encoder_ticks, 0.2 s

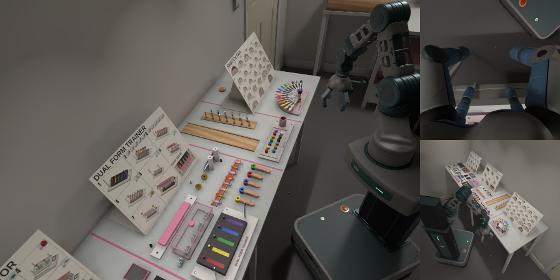R joints 133 -33 31 118 0 30 -94, -114 -458 809, 0 0 -100, 99 -10 0, 100, tips 0 -60 157, 60 0 157, 0 59 158, -60 0 157. Torso joints 582. Base. Camera 851 454 1721, -20 -71 -68, -93 36 -10
3562,1675,2404,3396,2047,2391,975,100,0,-60,157,60,0,157,0,59,158,-60,0,157,582,0,0,2048

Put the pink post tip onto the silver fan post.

3562,1692,2501,3390,2051,2301,957,100,0,-59,158,60,0,158,0,60,158,-60,0,158,582,0,0,2048
